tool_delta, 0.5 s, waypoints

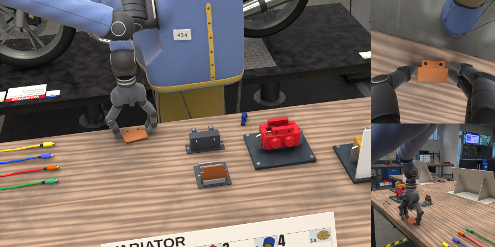R -231 1009 1358, 0 100 0, 95 0 32, 83, tips 0 -54 177, 15 52 178, -15 52 178. Camera 1034, -3 59 81, 100 6 0

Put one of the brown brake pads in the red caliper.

R499499504500500500491t500505500i500495500m500495500
